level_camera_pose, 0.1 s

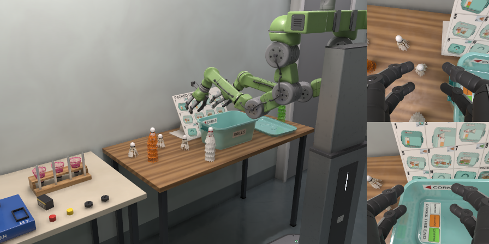R 202 540 1935, -54 69 49, 74 11 67, 72, tips 18 -44 147, 18 44 147, -18 44 146, -18 -44 147. L 53 539 1823, -36 85 39, 72 -1 69, 42, tips 19 29 146, 18 -29 147, -18 -29 146, -18 29 147. Base. Camera 791, 0 32 95, 100 1 0
R550635734446569549574511567072t500500500i500500500m500500500r500500500 L513635706464585539572499569042t500500500i500500500m500500500r500500500 B500500500

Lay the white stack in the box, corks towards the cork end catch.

R551635734446568549574511567072 L514635706464585539572500569042m500500499r500500499 B478533549
